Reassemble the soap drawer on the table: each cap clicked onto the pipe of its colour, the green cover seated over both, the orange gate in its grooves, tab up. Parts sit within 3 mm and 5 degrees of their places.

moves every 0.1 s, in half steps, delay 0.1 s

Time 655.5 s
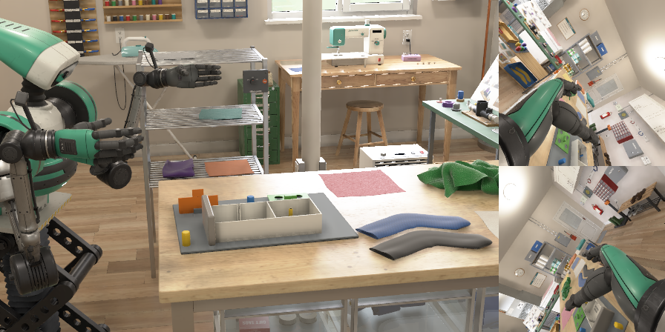C518 R429590589575494566567506426096t515488623i521606624m504606625r487607622l472604602e371675595 L460590763559488420419500441096t515512623i521394624m504394625r487393622l472396602e382675773

hold
Lm500502500
Li498500500m500519499r500511501l500502501
Li496500500m500544485r500542494l502524507
Li495500500m502556462r502564467l506554496
Lm502542456r503552448l507562468
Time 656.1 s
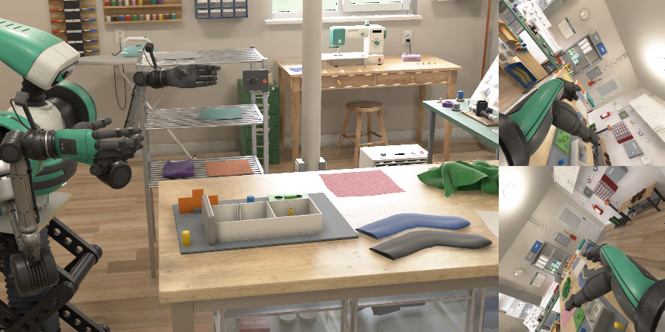C518 R429590589575494566567506426096t515488623i521606624m504606625r487607622l472604602e371675595 L460590763559488420419500441081t515512623i517394624m504438610r488436614l474422609e382675773

Li498500500m502519468r502525456l504539454
Ll502512462
Lm500501494r500500495
Lm500500495r500499495l501499494
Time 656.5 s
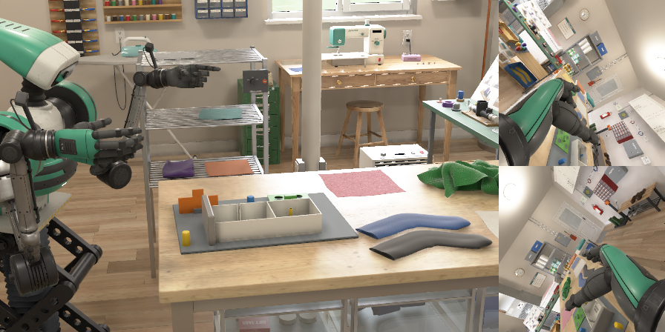C518 R429590589575494566567506426096t515488623i521606624m504606625r487607622l472604602e371675595 L460590763559488420419500441071t515512623i516395624m506457578r490461571l479461562e382675773

R498494500e486496493 L498494500r500500498l500500498
R498482500e459486479 L498482500r500500498e496484502
R496468500e441470474 L496466500500500498500r500500498e492468502
R494456500500500498500e439456474 L496454500r500500498e490456502
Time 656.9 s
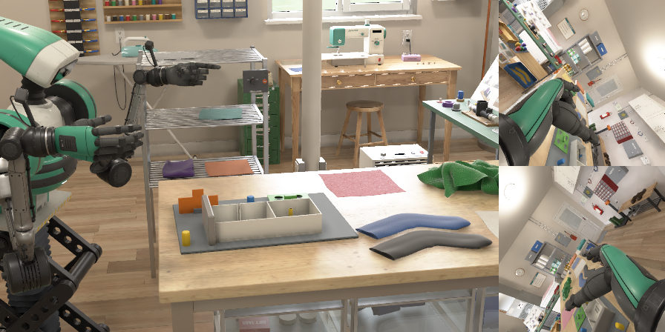C518 R429587589575494566567506426096t515488623i521606624m504606625r487607622l472604602e367673593 L460588763558488420419500441072t515512623i516395624m506457574r490460568l478461560e382674773

R496446500e447444472 L496446500e496448506
R500448500e457444476 L498450500e496448504
R502452500e465446483 L502454500e496450502
R502458500e470450491 L502458502r500499500e494454500
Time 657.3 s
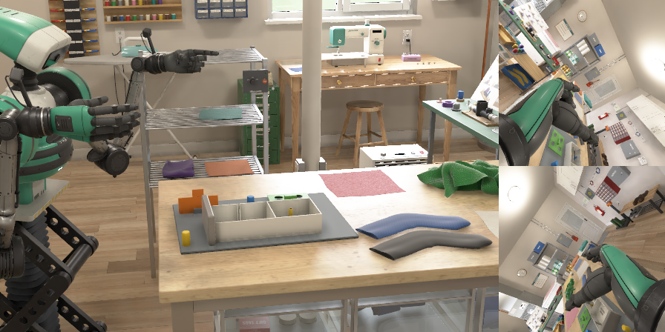C518 R428575589575493566567505426096t515488623i521606624m504606625r487607622l472604602e355660586 L459576763558487420419501441072t515512623i516395624m506457574r490460566l478461560e381661774

R500460500e474452493 L500458500e492456500
R500462500e474454495 L500460500e492456498
R500460500e476452493 L502460500e494456498
R502462500e476452493 L502462500e494458496
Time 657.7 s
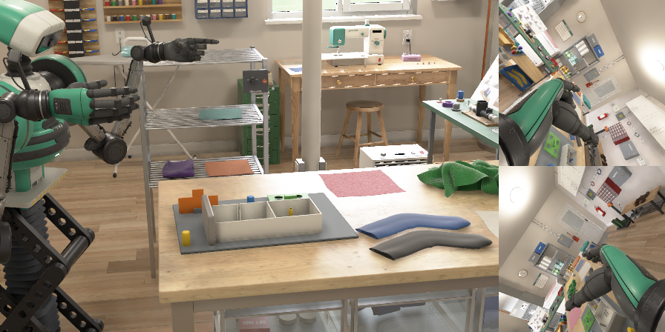C518 R428568589575493566567505426096t515488623i521606624m504606625r487607622l472604602e350652585 L459568763558487420419501441072t515512623i516395624m506457574r490460566l478461560e380654774

R502462500e476452493 L502462500e494458498
R502462500500500502500e476450491 L502462500e494458498
R500466500e474452495 L502466500e490460496
R500476500e468460503 L500476500500500502500e486466493
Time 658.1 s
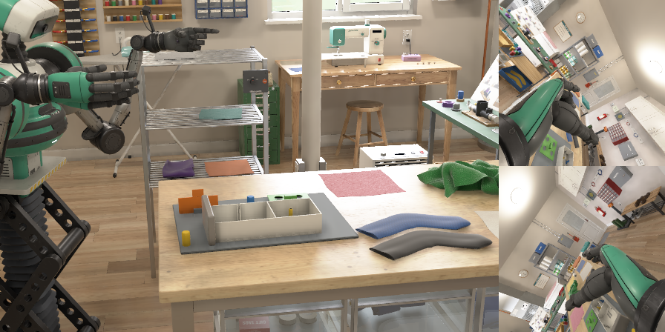C518 R429559589575494566567506426096t515488623i521606624m504606625r487607622l472604602e345642583 L460560763558487420419501441072t515512623i516395624m506457574r490460566l478461560e379645774

R500488500e472476501 L500490500e490480494
R502498500
hold
hold
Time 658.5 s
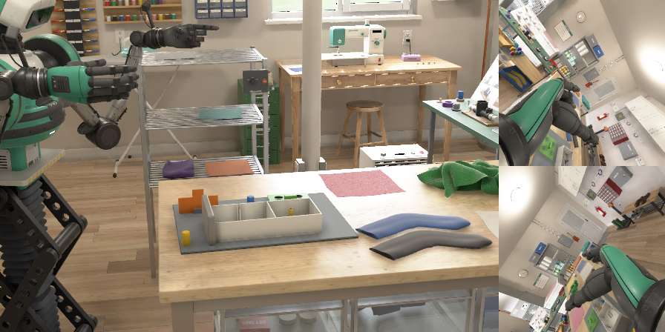C518 R429558589575494566567506426096t515488623i521606624m504606625r487607622l472604602e340637583 L460558763558488420419500441072t515512623i516395624m506457574r490460566l478461560e377641772

hold
L500498500
B501495500
R498498500 B504485500
